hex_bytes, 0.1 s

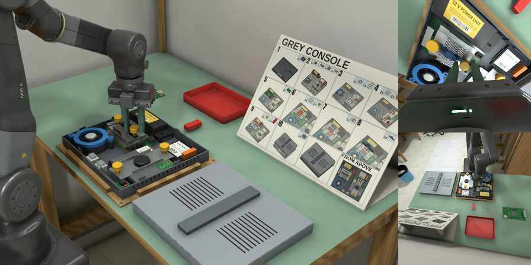R -170 677 1154, 0 100 0, 98 0 -19, 29. Base. Camera 734, 0 52 86, 100 0 0

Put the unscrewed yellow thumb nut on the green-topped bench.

8097FE8027FF7FDA78BCE800800800
